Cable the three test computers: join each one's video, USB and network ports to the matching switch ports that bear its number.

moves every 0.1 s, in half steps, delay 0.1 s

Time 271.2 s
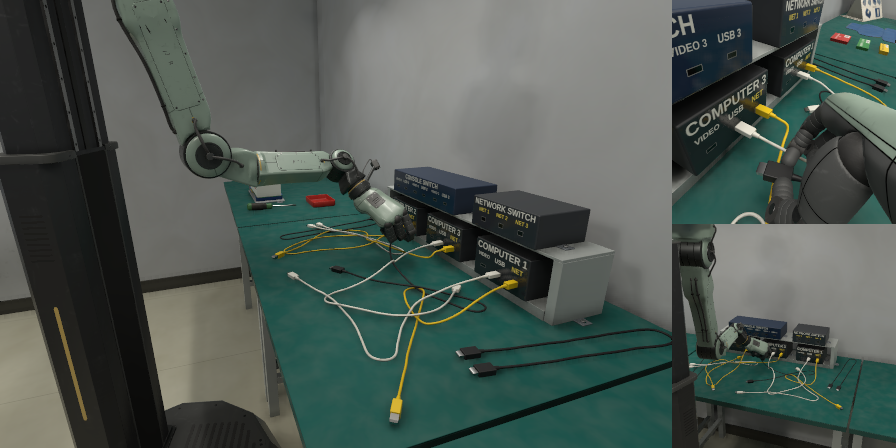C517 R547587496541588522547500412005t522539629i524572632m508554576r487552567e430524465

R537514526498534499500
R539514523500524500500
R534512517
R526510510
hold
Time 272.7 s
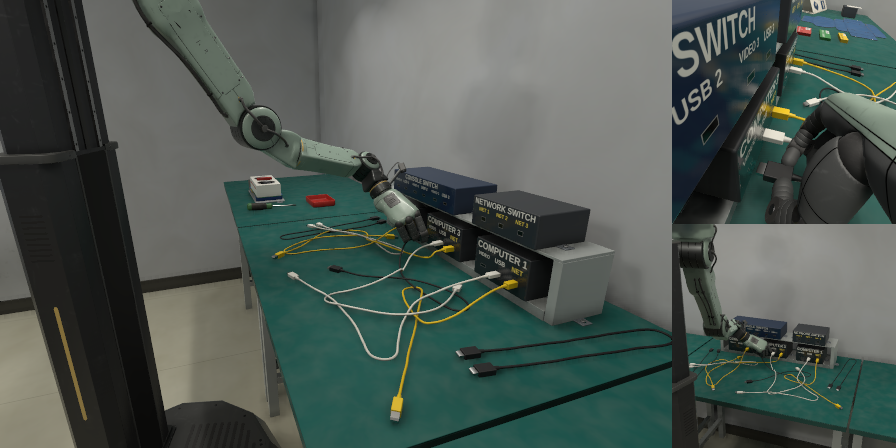C517 R560591502545589510523499403006t522538629i524572632m508554576r487552567e455512483

R508498503
R508498503
R509500503
R508500503500502500500
R505498504500504500500t502511496r500499500
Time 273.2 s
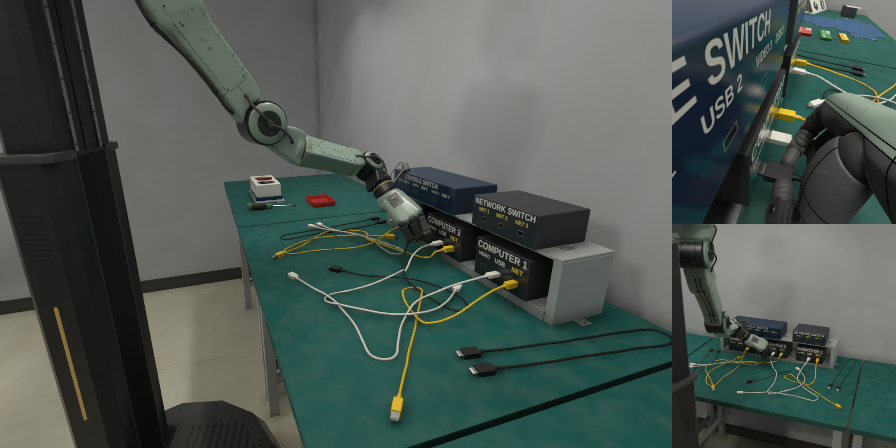C517 R562591503545589509522499403006t522538629i524572632m508554576r487552567e459509485

R505498504500504500500t503513495i503487493
Rt503515494i503485492
Rt503517493i503483491
Rt503518491i503481489
Rt504520490i504480488
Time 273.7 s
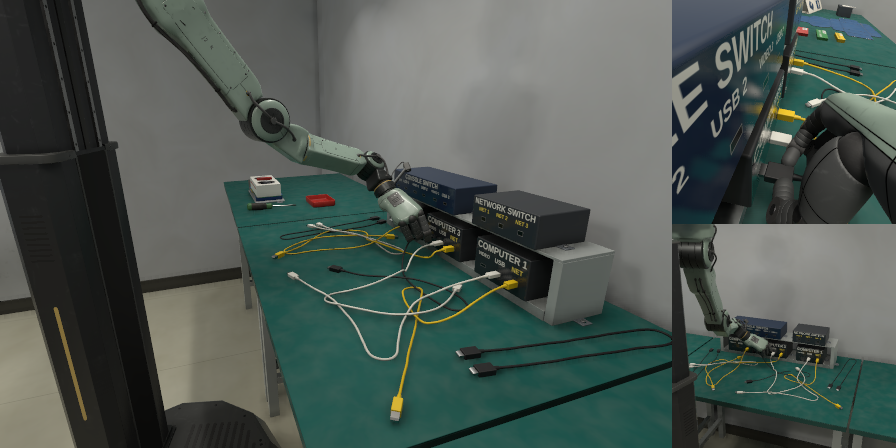C517 R563591503546589508520498402005t521539629i524572632m508554576r487552567e460508486

hold
hold
hold
hold
R505500504502500501500t505522489i503477485
R507500505504500501500t506526486i504473482
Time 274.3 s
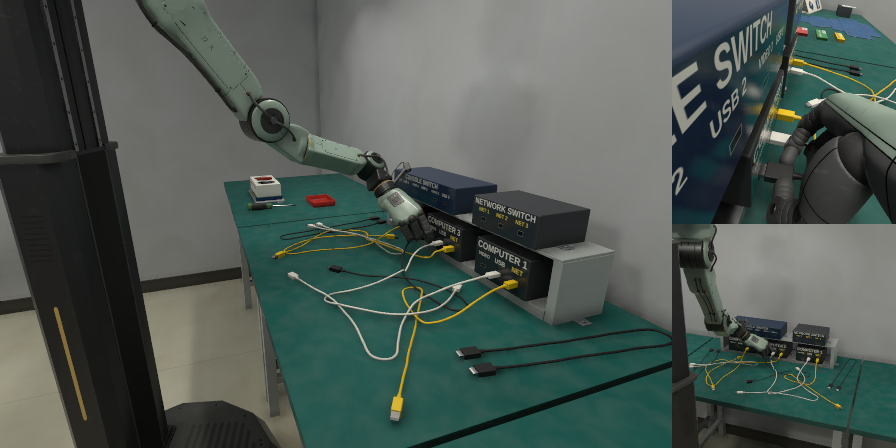C517 R563591503546589508520498402005t521539628i526572632m508554576r487552567e460508486

R509498505506500502500t506527485i505473481
R511498506506500500500
R512500507504500499500
R514498507503502499500
R517496511503502499500
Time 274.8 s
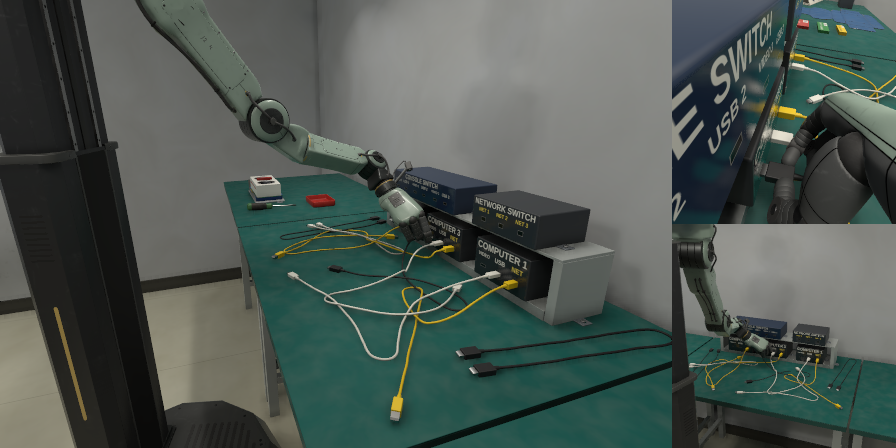C517 R563591503545589511519503402005t520539629i524572632m508554576r487552567e460508485

R519496513503502497500
R519496511t506527484
R516500510500502500500
R514498509
hold
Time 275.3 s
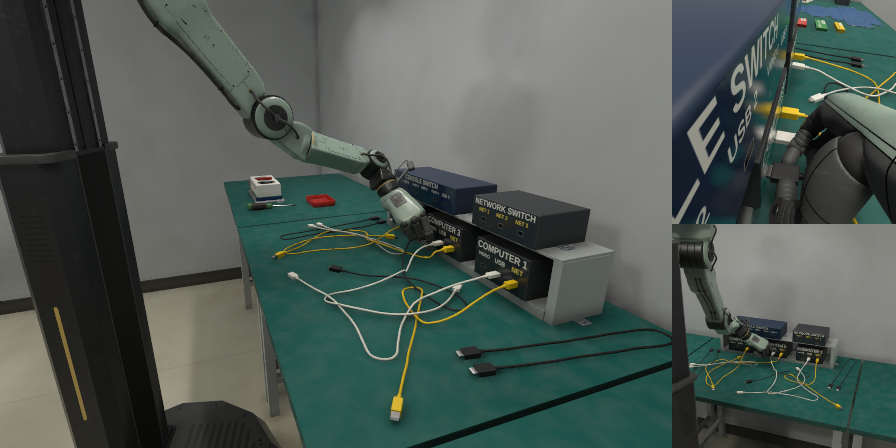C517 R565591504546588511517503401004t519540627i524573632m508554576r487552567e463506487

hold
R510498508502500501500t507523488i506475483
R507498505504502499500t506521490i505476485
R505500504508504501500t506520490i505478486
R505502504508504501500t506519491i505479487
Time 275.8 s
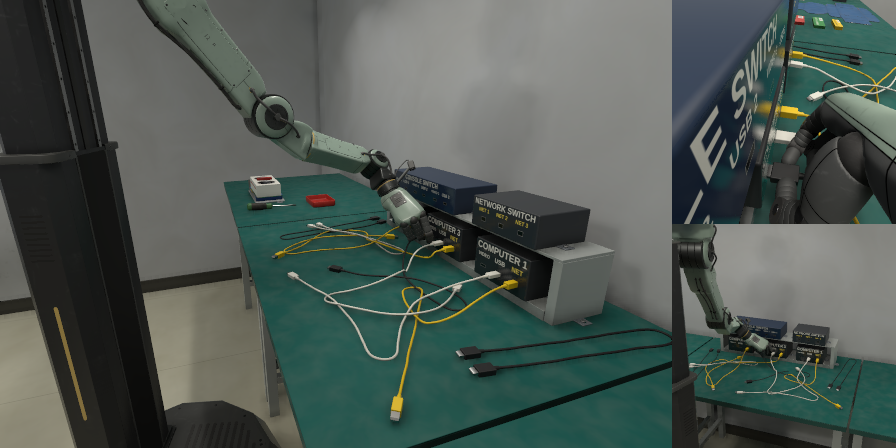C517 R565591504547588512515506401004t519540628i524573632m508554576r487552567e463506487

R505504504508504503500t505518492i504480488
R505504504506504502500
R505506504t506517492
Ri503481489
R505504504502500501500
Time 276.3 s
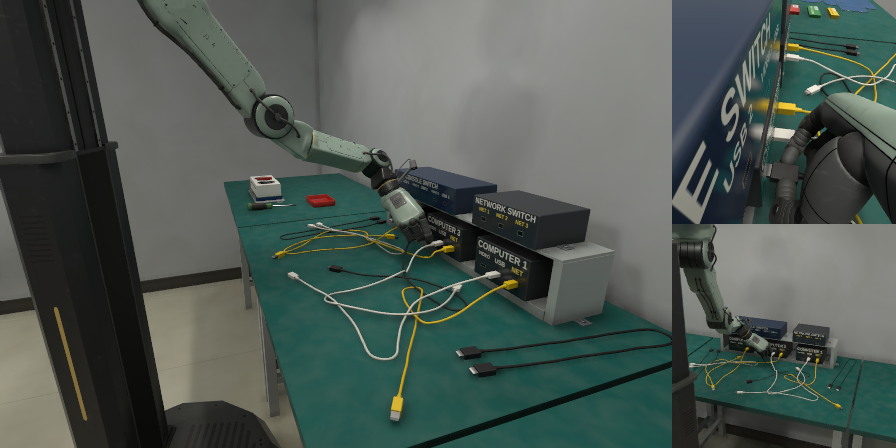C517 R564591504547587514512510401004t519540628i525572632m508554576r487552567e463506486

hold
R509502503
Rt504516493i500482489
hold
R508500503500498500500
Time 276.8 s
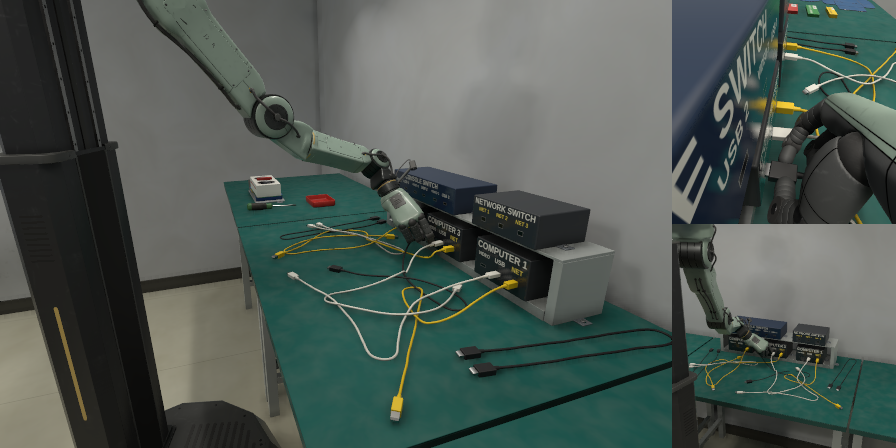C517 R564592504547587514511510401004t520540628i528572632m508554576r487552567e463506486

R504502501497498501500t504515493i499483490
R503504503496498501500
R500506500492498499500
R498508499492500499500
R498510499494500500500
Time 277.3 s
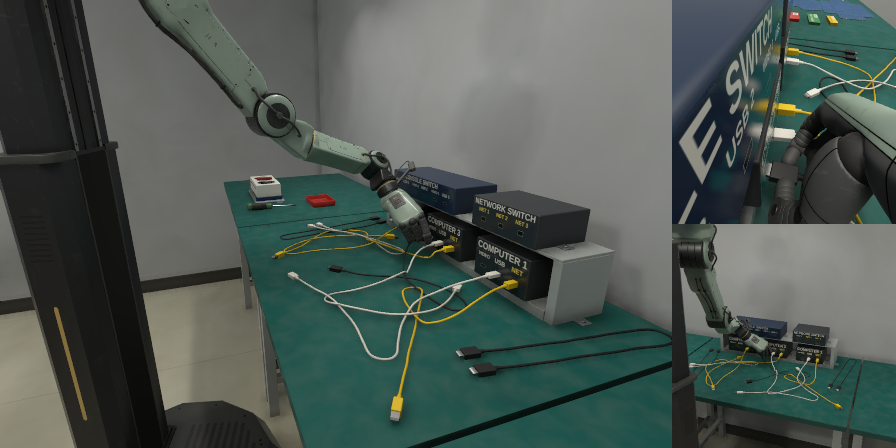C517 R564592504547587510513505401005t520539628i524572632m508554576r487552567e464505487

R498508499
R501508498497498501500
hold
hold
hold
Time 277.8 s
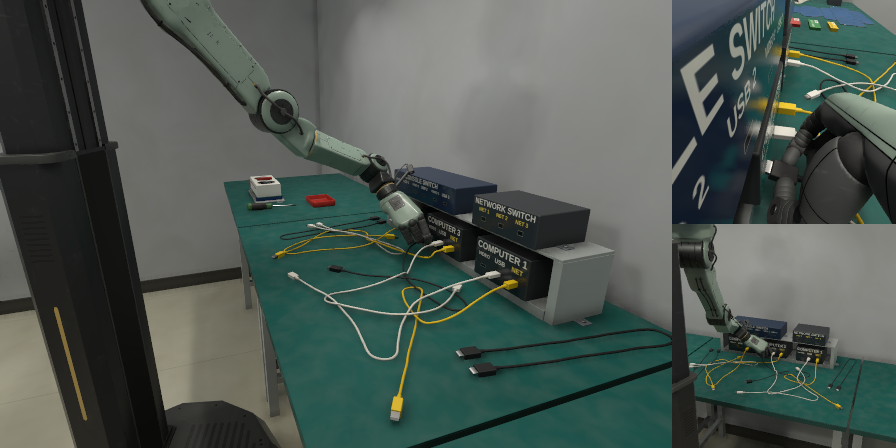C517 R564593504548588509514502401005t520539628i524572631m508554576r487552567e465503489

R501500498499500504500t504522489i505478486m500500501
R503496499t505527486i506474483
R504494499501500504500
R506492500502500505500t505527485i506473482m500500499
R508492501
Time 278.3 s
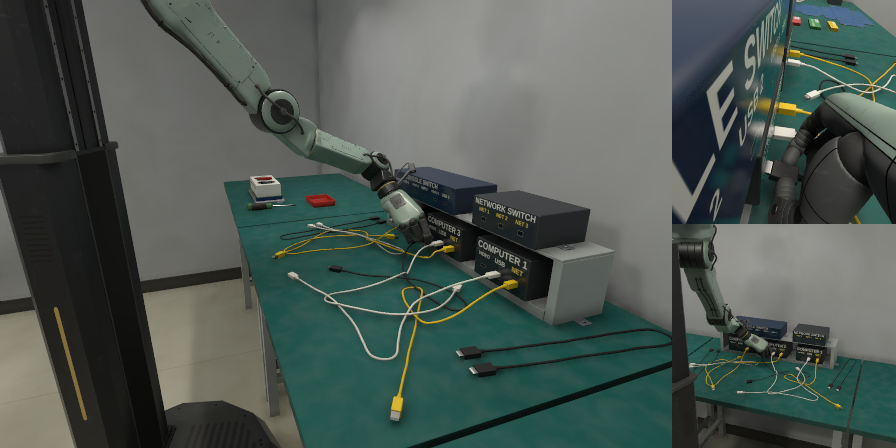C517 R564593504545589509514503401004t519540628i524572631m508554576r487552567e466503489

R510492502
R513492505502502501500
R517492506
R518492509503498499500
R520494509
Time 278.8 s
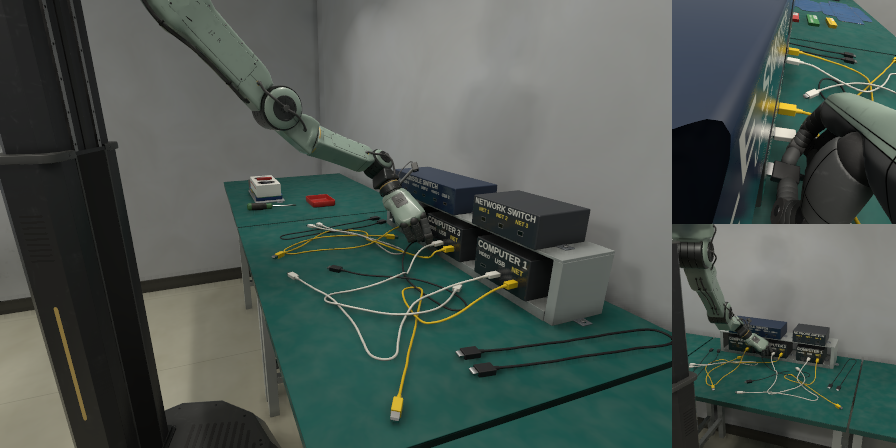C517 R565592504543590509512504401004t517540628i524572631m508554575r487552567e468501489

R522494510503496499500
R523492513503494499500
R524492511
R526494512
hold
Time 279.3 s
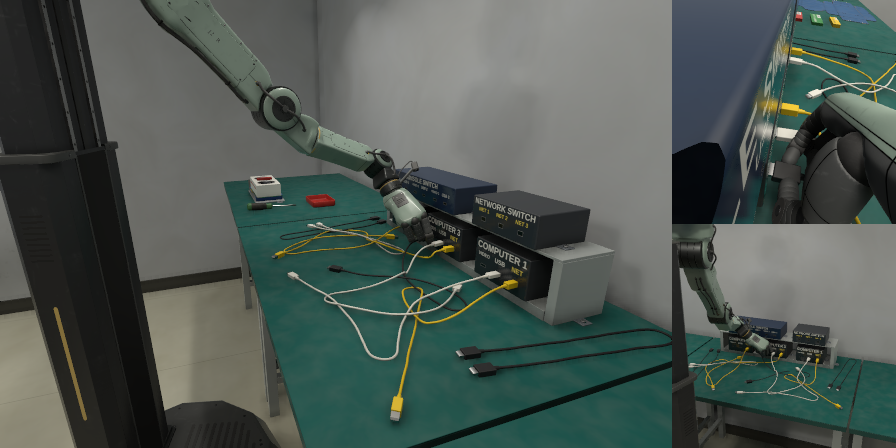C517 R565592504543590511514505401003t516541627i524572632m508554575r487552567e467501489

hold
R523492513503496497500
R523490513504494495500
R522488515502496494500
R524488515502498494500
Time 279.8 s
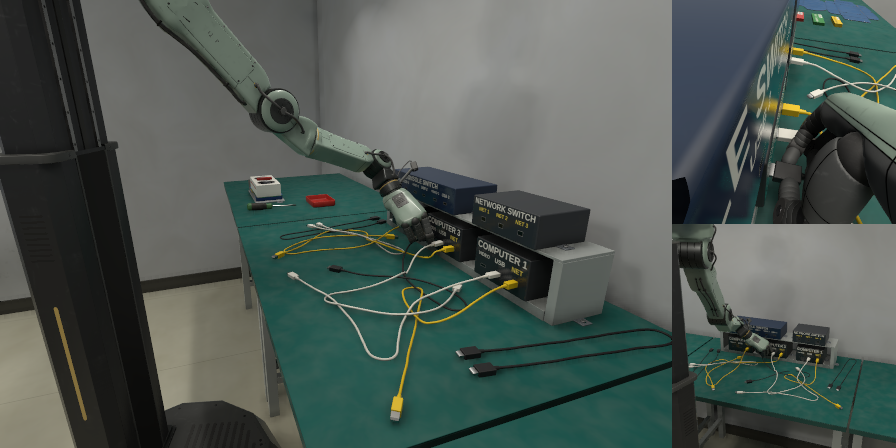C517 R565592504545589512515506401003t516541627i524572632m508554575r487552567e466503488

R524490515502496494500
R518494515503496497500
R520492514503496497500
R522492515
hold
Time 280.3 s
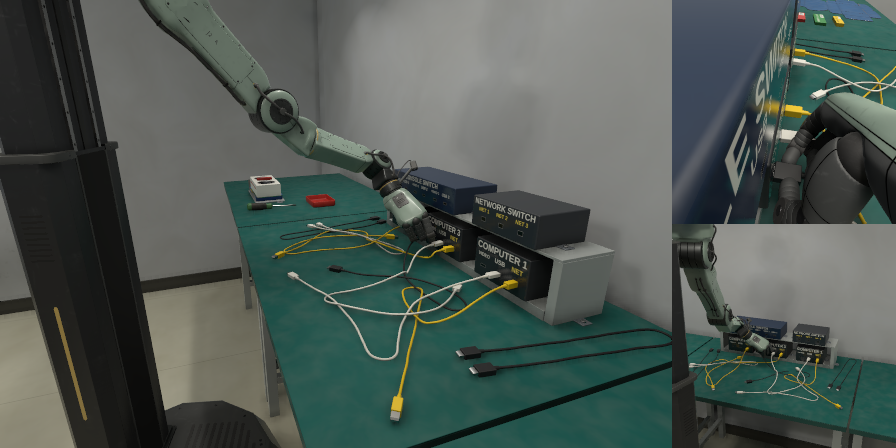C517 R566591504547588512515506401003t516541627i524573632m508554575r487552567e466503488

hold
R522492515
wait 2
R512496509500496500500t505513494i503484492
R504500501496496501500t500499500i500499500
R500500500490496498500i500501500
R497502501488496498500
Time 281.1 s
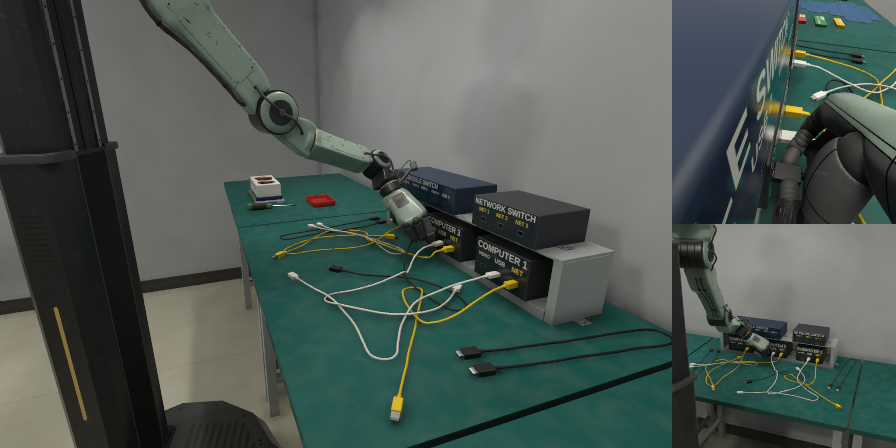C517 R566591504547588511516504401004t516540627i524573632m508554575r487552567e465503488

R497502501492496499500t500499500
Ri500500499
Rt500495500i499504499m500500501r500500501
Rt503494502i499506499m500499506r500498506
Rt505496501i500505499m500499507r500497508
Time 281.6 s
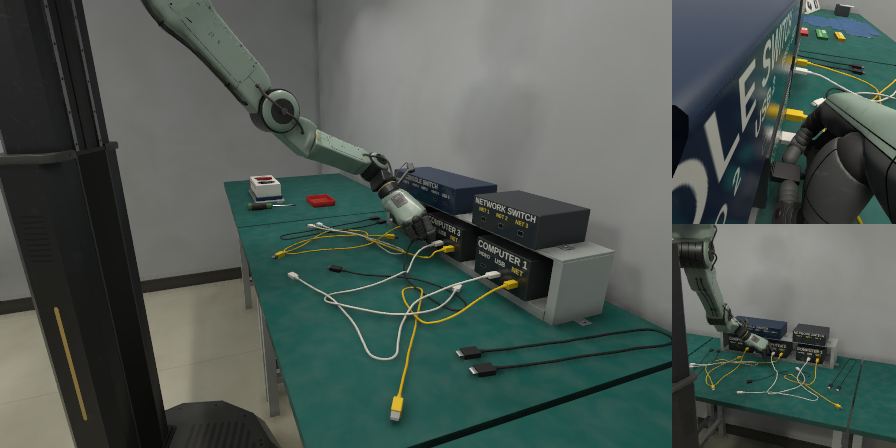C517 R566592504547588507518498402008t516537627i523575632m508554576r487551568e466503489

Rt505500501i500504499m500500507r500498508
R499498497t503501500i499504499m500500507r500499506
R493486495m500499506
R484474492t501500500m500499504r500500502
R476468489i500499501m500500502
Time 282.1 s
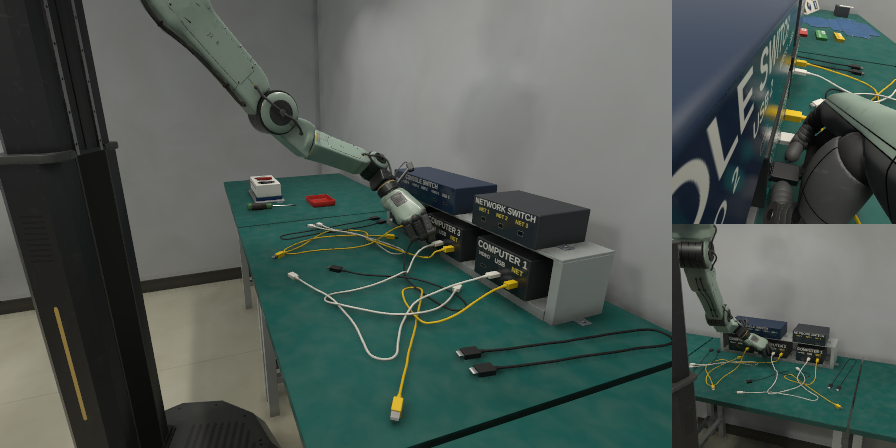C517 R565590504547588507518498402013t521534629i523581630m508553587r487548578e464504488

R469466485i500497501r500500501
R465466479500498500500m500500501
R463466478
R477474458501494503500
R498490425501484503500
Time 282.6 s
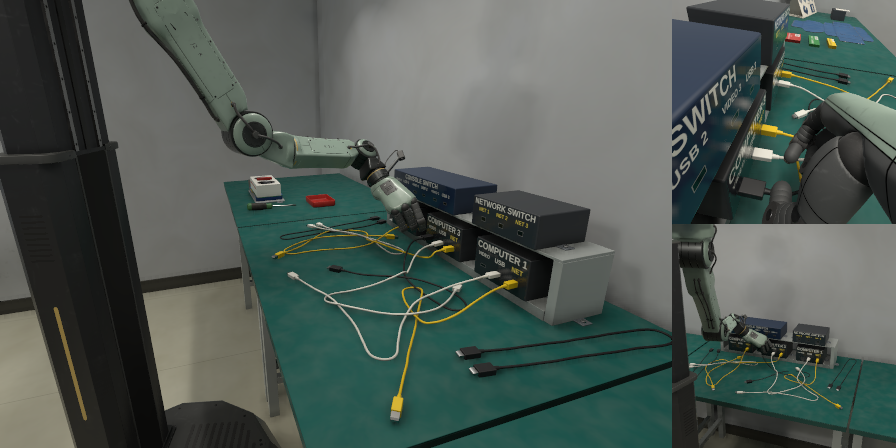C517 R557581500547588508519499402012t522534629i523579631m508552589r487548580e449515479

R513504400501478503500
R520512392501476504500
R521518395501476504500
R521524397501476504500
R522528399501478503500
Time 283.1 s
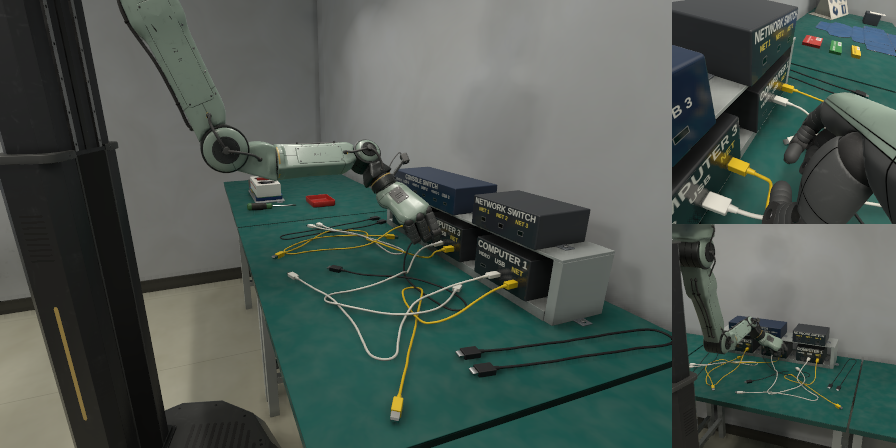C517 R559582475540590518538502408012t522534629i523579631m508552590r487548580e440522464

R520530399499478502500
R519532407499480504500
R516532421499484502500
R513526441499488502500
R509520458499490502500
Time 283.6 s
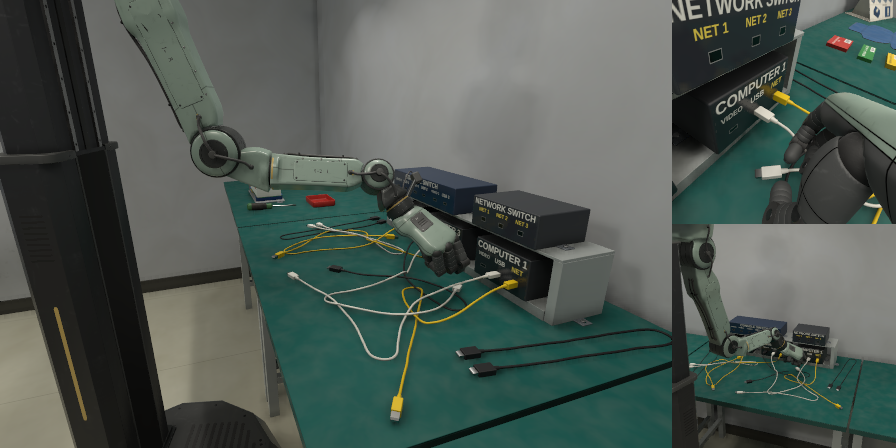C517 R564590449532591526556504417012t522534629i523579631m508552590r487548580e441522455

R505512474
R502506488498498499500
hold
hold
hold
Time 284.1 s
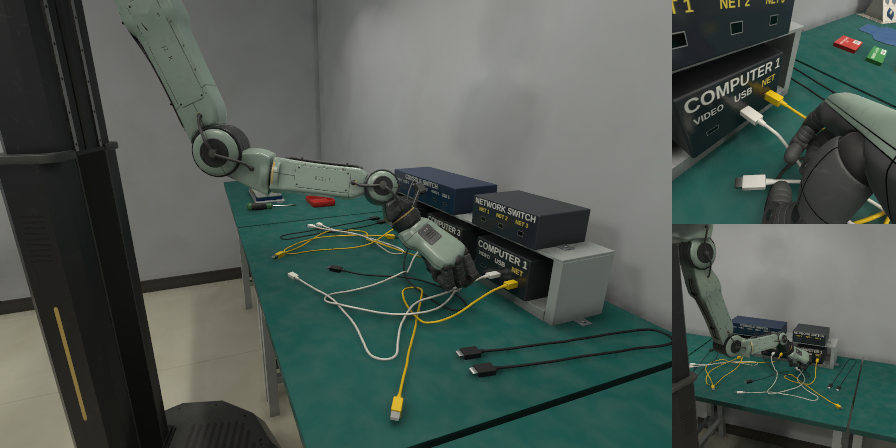C517 R565594443530591527560504420012t522534629i523579631m508552590r487548580e443521453

hold
R506504507503500499500
R514512514503502497500
R522520521503502497500
R523526523502502494500
R519528518
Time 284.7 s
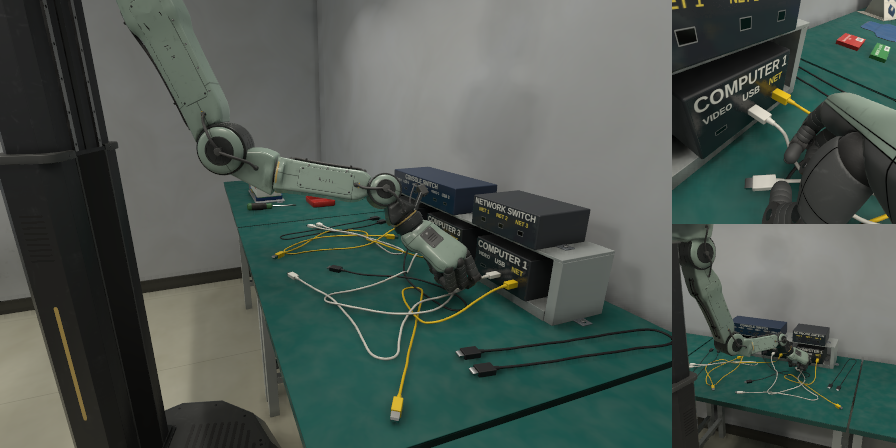C517 R568596446532590528559504420012t522534629i523579631m508552590r487548580e446520453

R511528510501500498500
R505524504
R499524502502500501500
R497516501
hold
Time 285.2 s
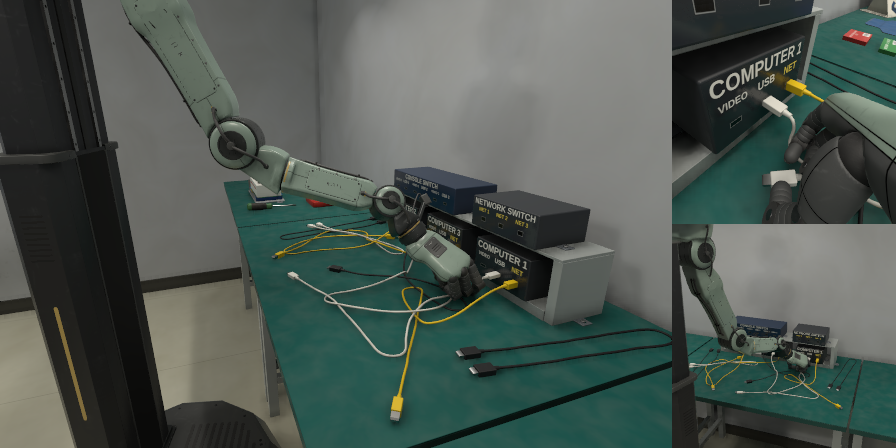C517 R572602448535589529559503419012t522534629i523579630m508552590r487548580e452518454

hold
hold
hold
Rt500502500i500497500
Rt500504500i500495500
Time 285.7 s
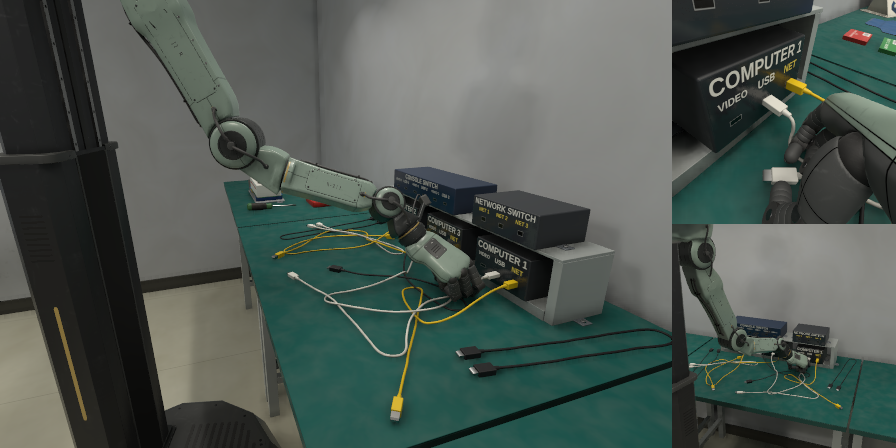C517 R572602448535589529559503419012t522534629i523579630m508552590r487548580e452518454

hold
Rt500503500i500496501
Ri500496501
Rt500502500i501495501
Rt500502500i500500499
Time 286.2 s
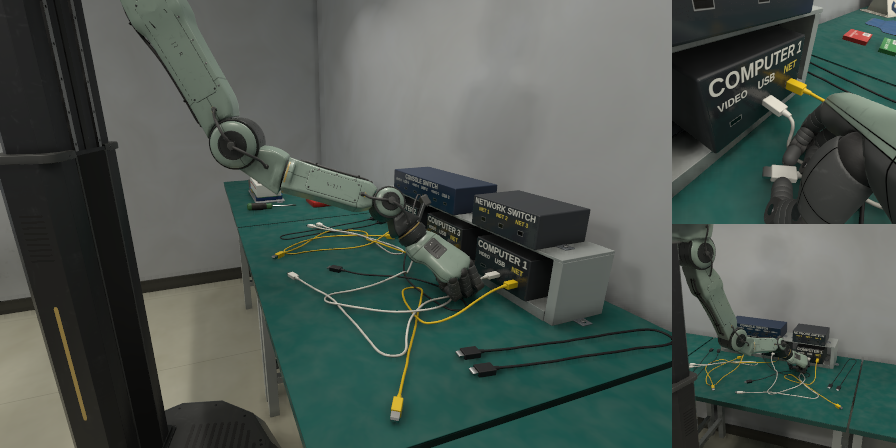C517 R572602448535589529559503419005t522539629i524574631m508552590r487548580e452518454

Rt501502498i501495498
Rt501513493i502486493m500500497r500500497
Rt502521488i504477488m500500496r500500496
Rt503524486i505476486m500500496
Rt503524486m500500496r500500496
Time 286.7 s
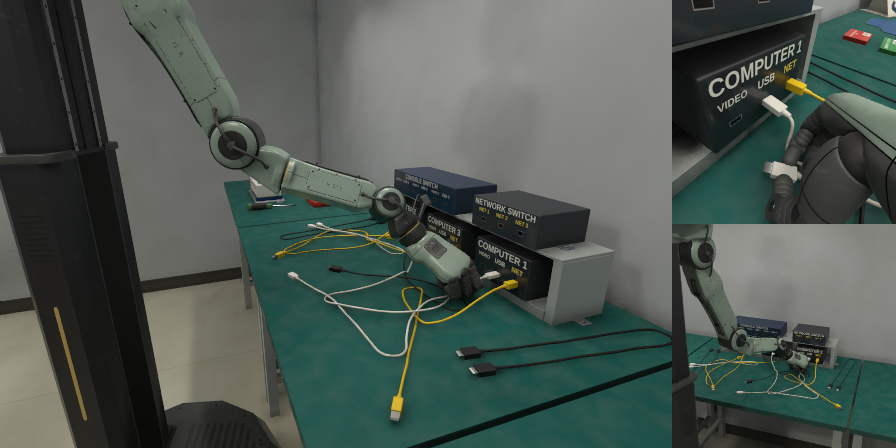C517 R572602448535589529559503419001t523541628i524571629m508552587r487548577e452518454

Ri504477486m500500496
Rt503524486m500500496r500500497
Ri505476486m500500496r500501497
hold
Rm500500497r500501497
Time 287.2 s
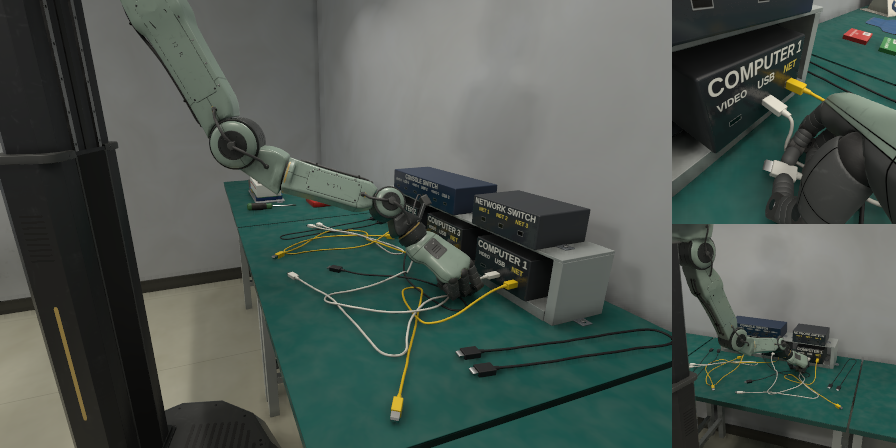C517 R572602448535589529559503419000t523542628i525570629m508552580r487549572e452518454

hold
Rt503525485m500501497r500501498
hold
R494502500t503523487i505477487m500501499r500502498
R492488499t502521488i504479488
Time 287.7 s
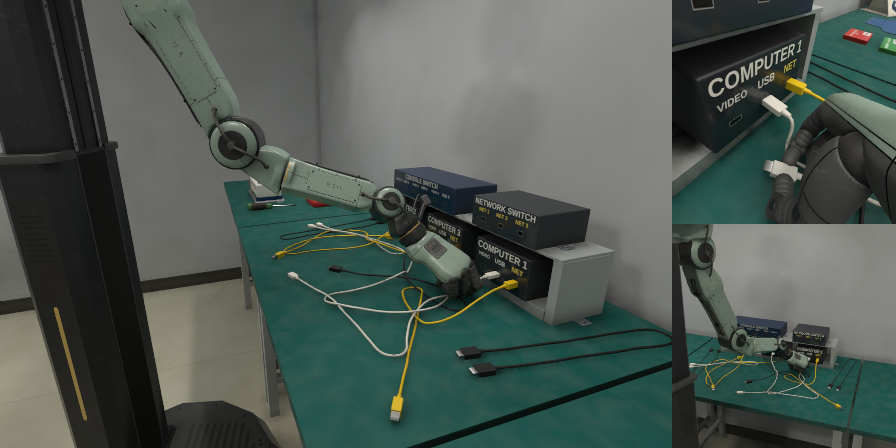C517 R572602448535589529559503419001t523542628i524570629m508553576r487551568e452518454

R489476496t502520489i504480489
R489466494
R492464493t502519489i503481489
R494472493t502519490i503481490
R497484497
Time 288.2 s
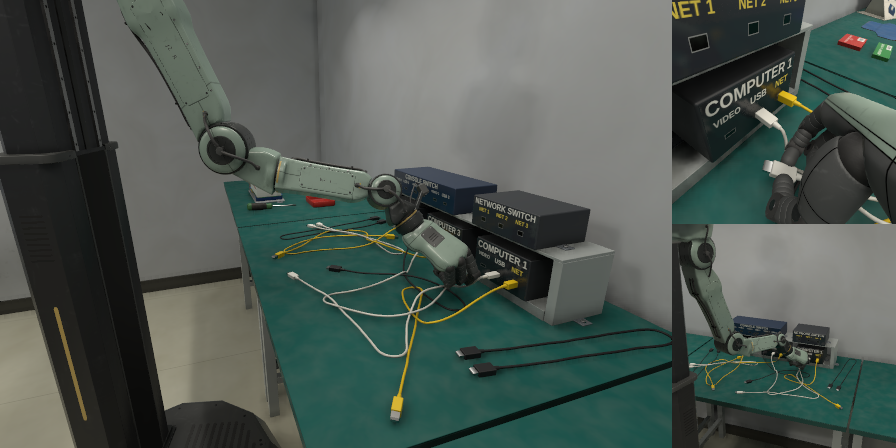C517 R569594447534589529559504419001t523542628i526570630m508554576r487552567e446520454

hold
Rt502519490
hold
Ri502482490
hold
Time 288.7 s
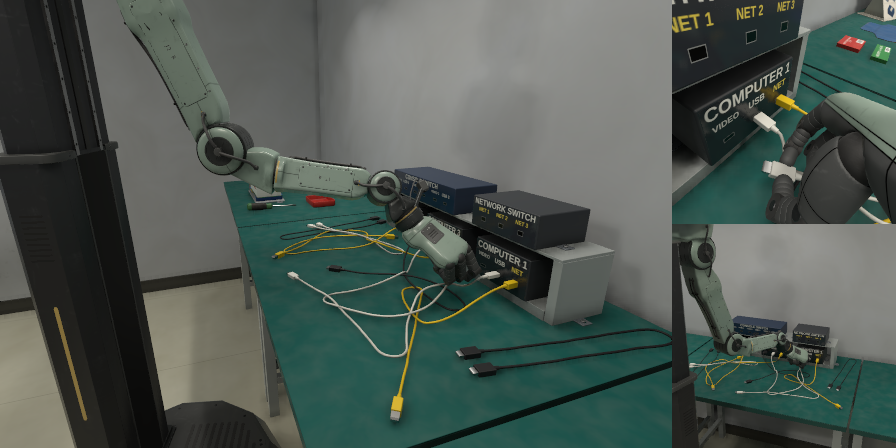C517 R569593447534589529559504419001t522541629i526570630m508554576r487552567e445520454

hold
R496478499
R493454502
R487436523497506501500
R480426548497512503500
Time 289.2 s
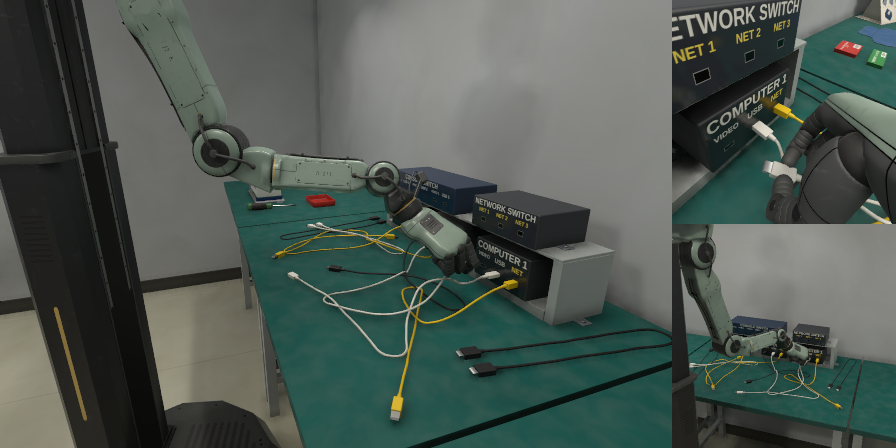C517 R568586447534589529558504419001t522541629i524570630m508554576r487552567e443521454

R476432570497516503500
R474442582496518505500
R474448588496518505500
R473452590496520505500
R472458594496520505500
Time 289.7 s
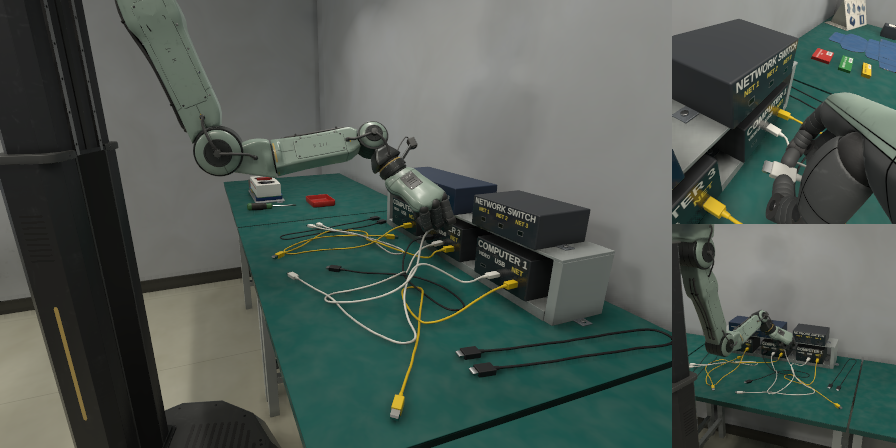C517 R561569467536591519544502410001t522541629i524570630m508554576r487552567e439522460

R474466593495520507500
R492484580496516505500
R511498562499510504500
R525508537501506504500
R527510519
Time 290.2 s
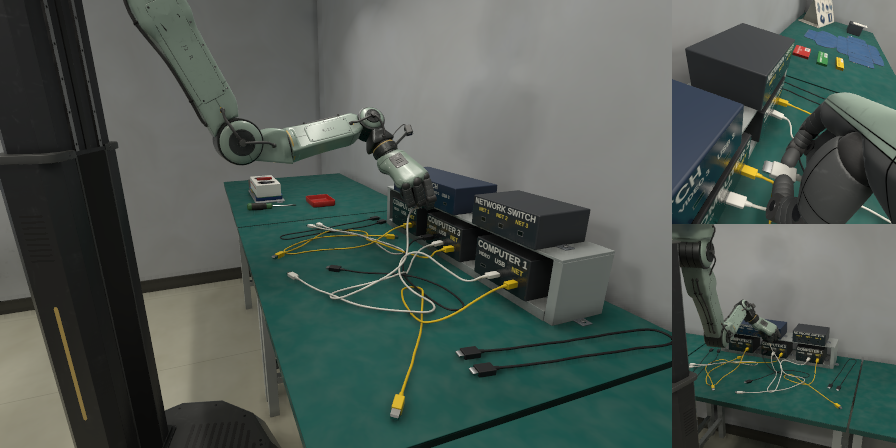C517 R559564488535593511530500405001t522541629i524570630m508554576r487552567e447518472

R517506506
hold
hold
hold
R500502500
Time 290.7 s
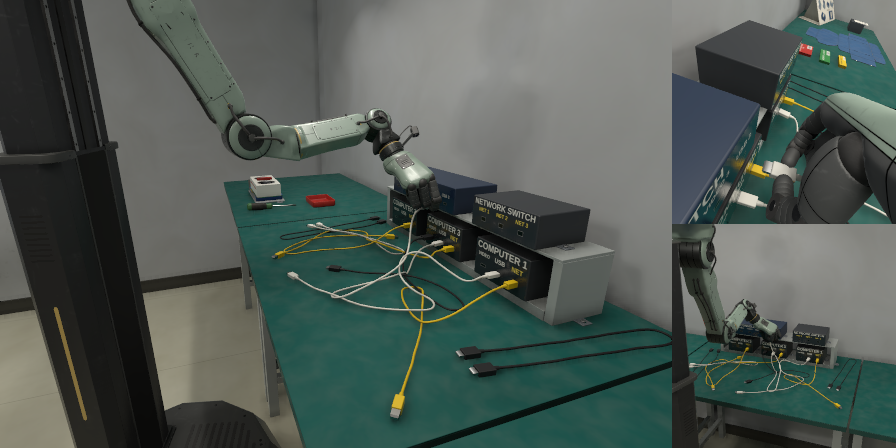C517 R562565489534593511530501404001t522541629i524570630m508554576r487552567e451516474

R508500503502502501500t502518490
R518498509504504501500
R522496510505506504500
R517496506505506504500
R511498504
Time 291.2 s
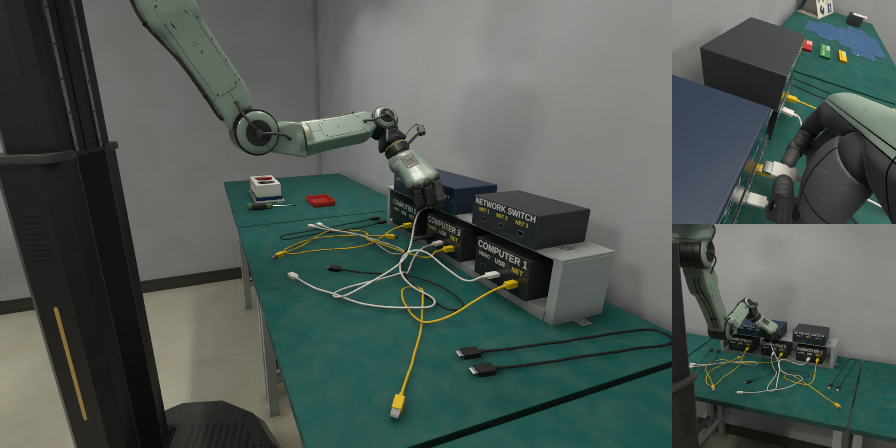C517 R565565491533593513526504404001t522541629i524570630m508554576r487552567e455514475

R509498503
R509498503
R509500503
R508498503501502498500
R507496505502504494500
